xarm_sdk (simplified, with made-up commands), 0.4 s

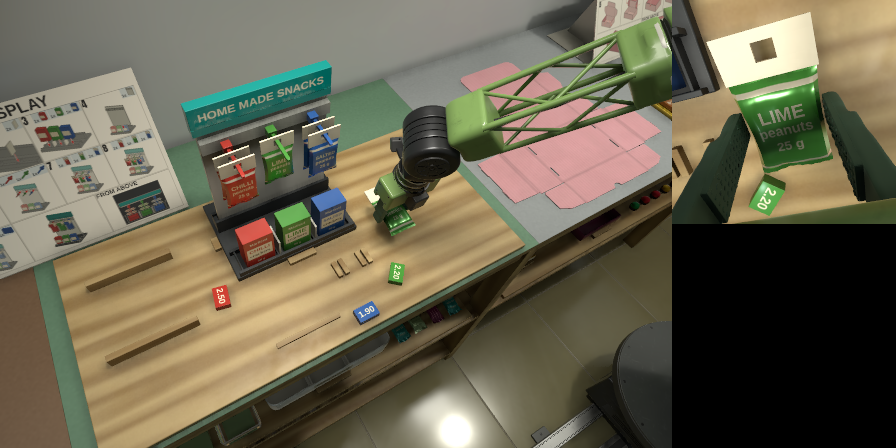R 1031 -5 74, 13 -15 -98, -75 -66 0, 59. Base. Camera 1066 561 806, 8 -57 -82, -98 -20 5
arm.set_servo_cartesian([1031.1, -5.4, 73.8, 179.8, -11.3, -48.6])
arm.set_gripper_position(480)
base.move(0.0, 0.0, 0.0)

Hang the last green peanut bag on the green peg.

arm.set_servo_cartesian([1051.4, 30.6, 108.6, 179.7, -28.8, -48.4])
arm.set_gripper_position(432)
base.move(0.0, 0.1, 0.0)
